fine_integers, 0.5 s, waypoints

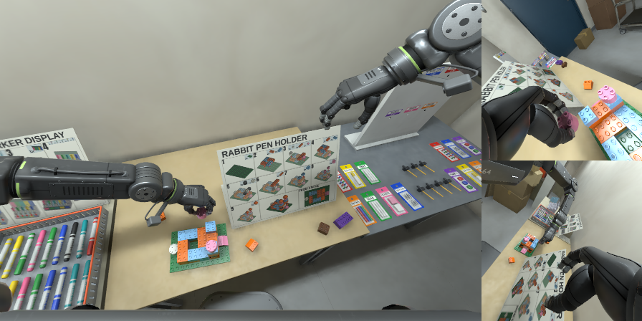R 448 -219 422, 0 0 -100, 6 100 0, 51, tips 13 8 105, 20 71 105, 6 71 105, -8 34 55, -18 33 50. L 370 118 148, 0 1 -100, -19 98 0, 25, tips 13 -19 104, 21 -57 105, 5 -57 106, -9 -36 47, -18 -35 43. Base. Head 0 52. Camera 129 -1 699, 62 0 -78, 0 -100 0
44840,-21853,42184,-996,-31394,-50,5123,1278,752,10459,1962,7121,10512,552,7149,10526,-835,3355,5543,-1806,3259,4992,36973,11772,14840,-3024,31218,86,2478,1274,-1931,10426,2075,-5657,10526,545,-5679,10551,-890,-3612,4706,-1825,-3492,4305,0,0,0,-1,9003

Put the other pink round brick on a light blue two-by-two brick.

44853,-21836,42183,-999,-31406,-54,5150,1301,767,10456,2036,7175,10541,554,7133,10523,-836,3357,5556,-1753,3278,4909,34605,9663,13642,-2622,31261,-38,1059,1463,-3358,10047,1918,-4970,10333,556,-4984,10262,-907,-3631,4666,-1764,-3415,4293,5,-2,0,28,9031
